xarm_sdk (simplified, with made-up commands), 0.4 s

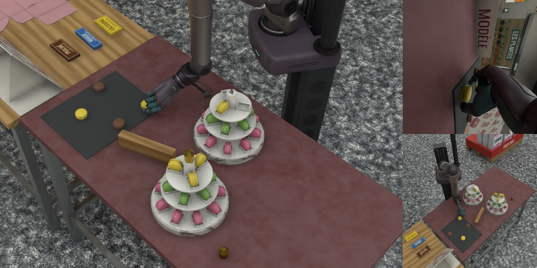R 537 79 24, 63 -44 -64, 58 82 0, 30, tips 15 15 124, 15 78 126, 6 43 74, -10 41 65, -21 39 59. Base. Camera 665 1454 1439, -15 -64 -75, -98 22 1
arm.set_servo_cartesian([536.9, 78.8, 24.2, -179.7, 50.0, 145.1])
arm.set_gripper_position(266)
arm.move_thumb(15.2, 15.5, 124.3)
arm.move_index(15.3, 77.9, 125.6)
arm.move_middle(6.3, 43.2, 73.8)
arm.move_ring(-9.8, 40.7, 65.4)
arm.move_little(-21.2, 38.9, 59.4)
base.move(0.0, 0.0, 0.0)

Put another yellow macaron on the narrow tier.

arm.set_servo_cartesian([536.8, 79.2, 22.2, -179.7, 50.0, 145.1])
arm.set_gripper_position(205)
arm.move_thumb(15.2, 20.5, 124.3)
arm.move_index(15.3, 72.9, 125.6)
arm.move_middle(6.3, 43.3, 73.6)
arm.move_ring(-9.8, 40.8, 65.3)
arm.move_little(-20.9, 38.9, 59.4)
base.move(0.1, -0.1, 0.0)
